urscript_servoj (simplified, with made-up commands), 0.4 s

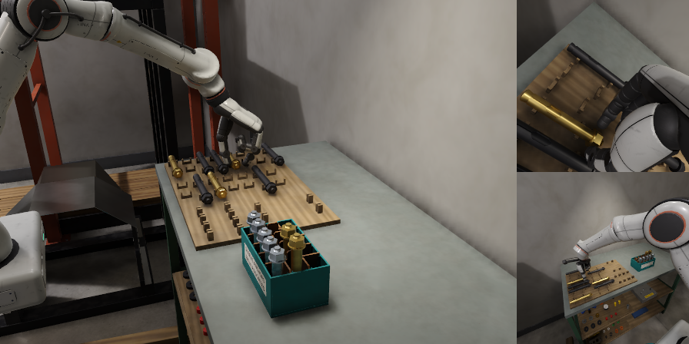R joints -19 31 88 -30 42 26, 717 213 44, -15 1 -99, 99 -8 -15, 16, tips 22 40 176, 22 93 178, 9 62 105, -14 57 94, -30 55 84. Torso joints 497. Base. Camera 284 -982 553, 35 85 -40, 92 -39 -3
servoj([-0.3398, 0.5482, 1.5304, -0.5273, 0.7348, 0.4612])
rq_move(225)
set_thumb([0.022, 0.040, 0.176])
set_index([0.022, 0.093, 0.178])
set_middle([0.009, 0.062, 0.105])
set_ring([-0.014, 0.057, 0.094])
set_little([-0.030, 0.055, 0.084])
set_torso([0.497])
set_base([0.000, 0.000, 0.0000])

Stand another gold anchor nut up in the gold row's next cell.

servoj([-0.3405, 0.5486, 1.5443, -0.5310, 0.7180, 0.4768])
rq_move(226)
set_thumb([0.022, 0.038, 0.177])
set_index([0.022, 0.089, 0.179])
set_middle([0.009, 0.062, 0.106])
set_ring([-0.014, 0.057, 0.095])
set_little([-0.030, 0.055, 0.085])
